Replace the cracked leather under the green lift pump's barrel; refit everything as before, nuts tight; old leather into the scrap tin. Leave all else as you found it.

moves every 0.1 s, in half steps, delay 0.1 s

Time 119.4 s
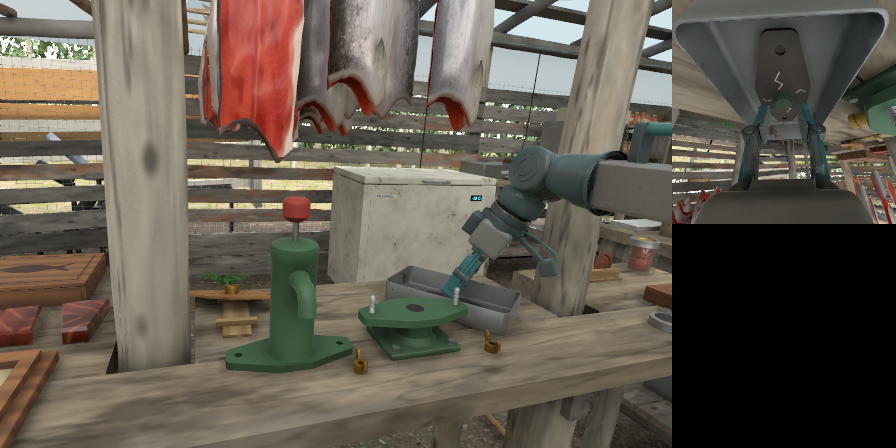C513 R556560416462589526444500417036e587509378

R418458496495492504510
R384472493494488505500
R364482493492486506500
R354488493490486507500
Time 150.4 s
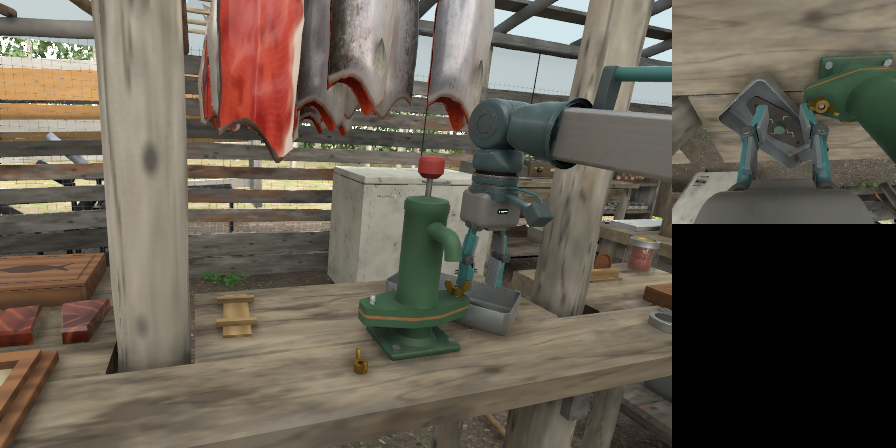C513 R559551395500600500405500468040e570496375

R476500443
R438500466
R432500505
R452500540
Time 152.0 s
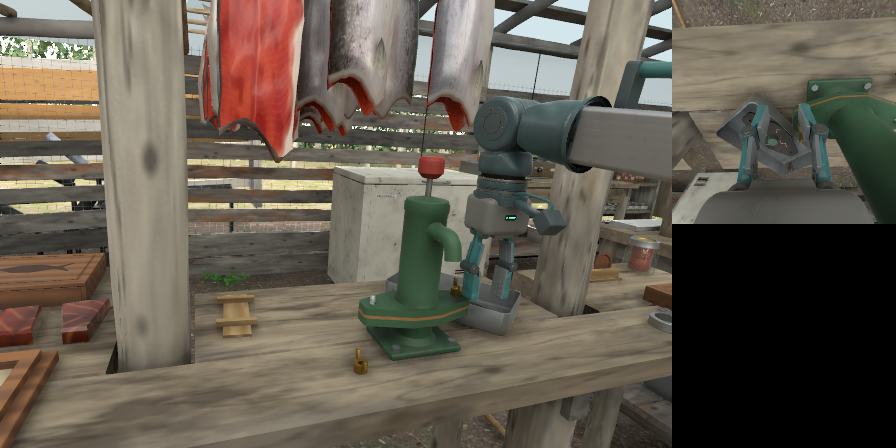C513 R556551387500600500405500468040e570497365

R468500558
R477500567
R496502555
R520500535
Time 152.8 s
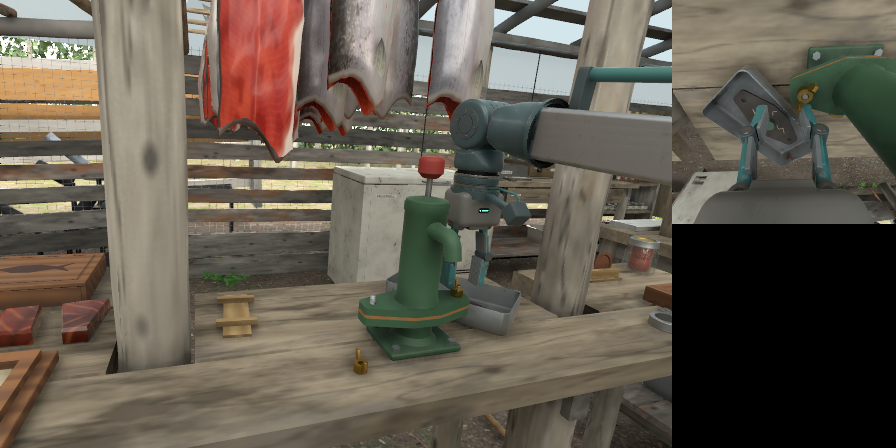C513 R553552399500600500405500468041e565497377

hold
hold
R504500499
R510500500
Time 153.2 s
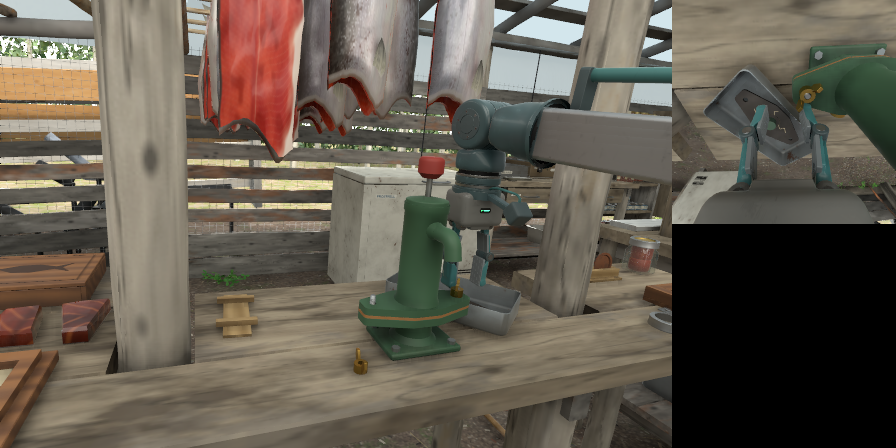C513 R553552399500600500405500468041e566497377

R514500502
R516500501
R513500498
R514500495
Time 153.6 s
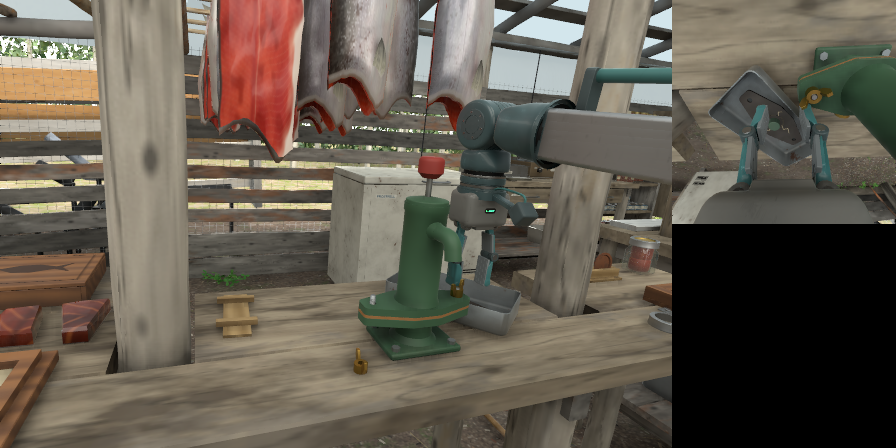C513 R556552399500600500405500468041e567497377

R512498493
R511498492
R510500490
R509500489
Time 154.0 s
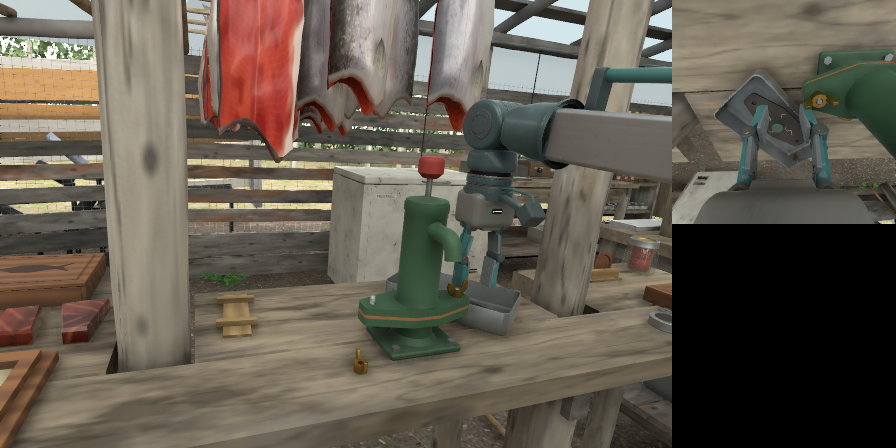C513 R558552398500600500405500468041e569497376

R508500487
R508500484
R510500480
R511500475
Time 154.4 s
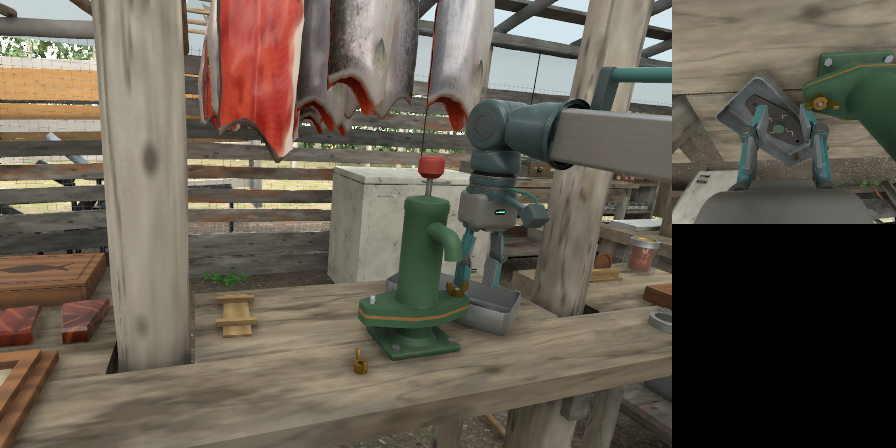C513 R558552398500600501405500469041e570496375

R502498499500498500500
R502500499497498500500
hold
hold
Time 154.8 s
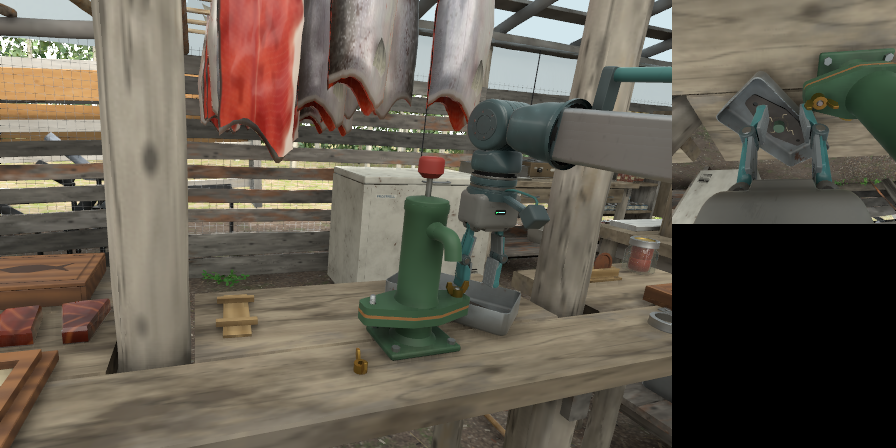C513 R558551398499600502405500470041e570496374

hold
hold
R497480502499496498500
R492462506
R487450499503494500500
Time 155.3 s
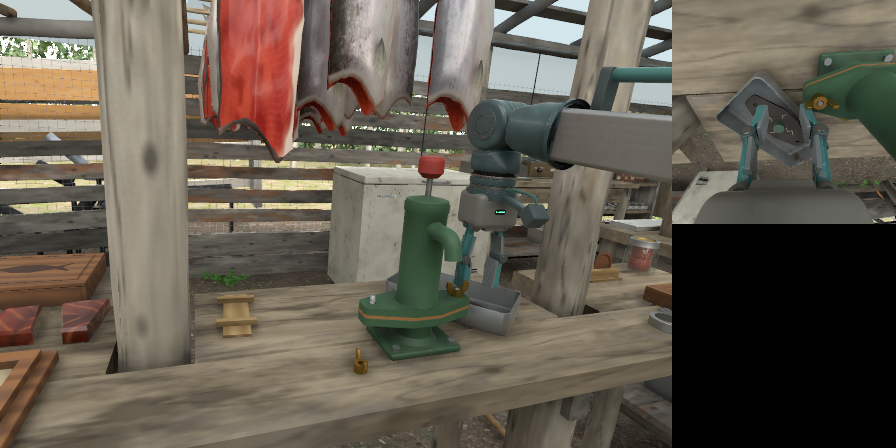C513 R558551398500600501405500469040e570496375

R485458483511494505500
R486480451524488510500
R488502419535484514500
R487528398542480517500
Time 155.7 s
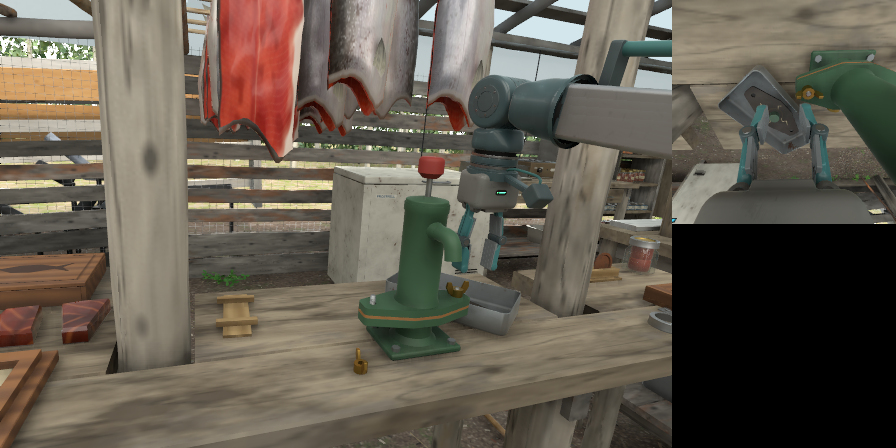C513 R556544395497600507406500465040e569490370

R481546390544480520500
R464548393541482519500
R441540402536486518500
R410524417528492514500
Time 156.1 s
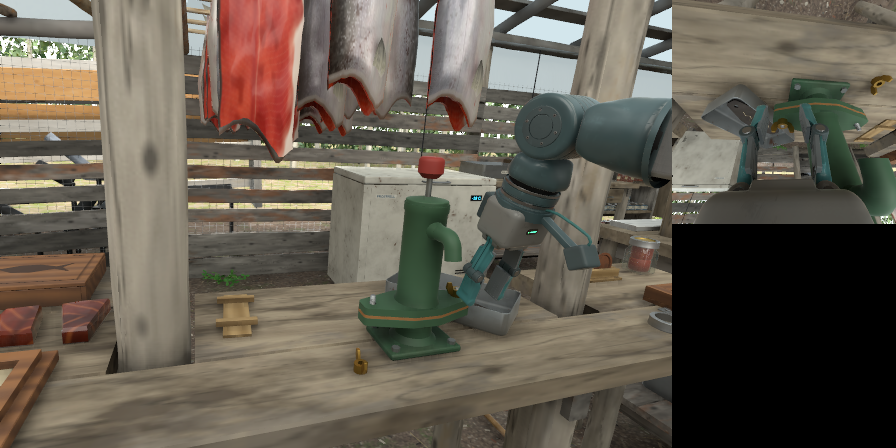C513 R552550377485594530411500454040e575499339

R383512432521496512500
R366506452511496509500
R360504471504494505500
R374512493497492500500
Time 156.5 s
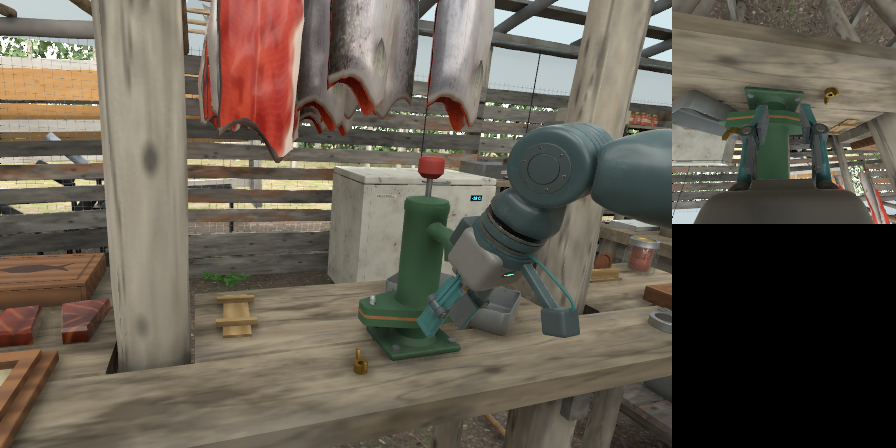C513 R534553364476587543413501451040e564505321

R396522507496492498500
R434532511496494498500
R466536508497496500500
R490526503
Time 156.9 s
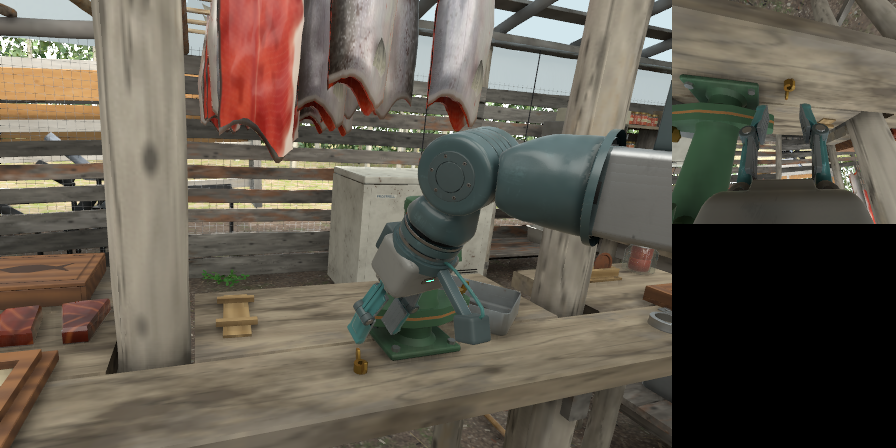C513 R515557364475588541415500447040e547507323

hold
hold
R500500500
hold
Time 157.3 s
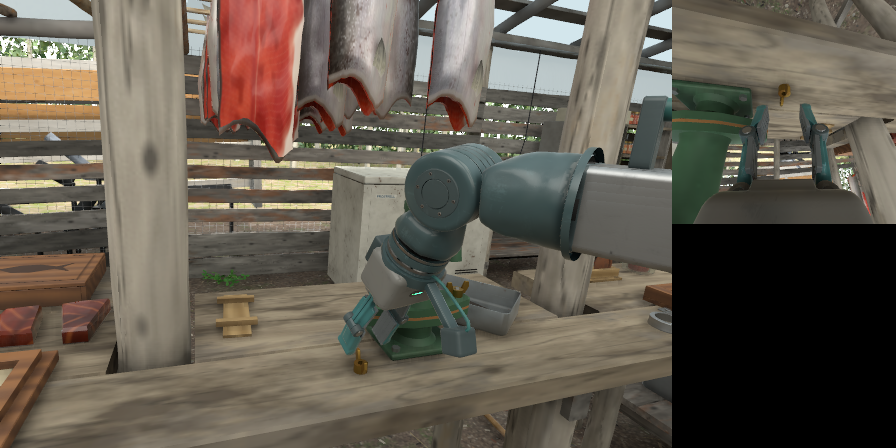C513 R514560364475588540416500446040e546510324

R500502500
R498518501499500498500
R497536502
R497544502
R498540501
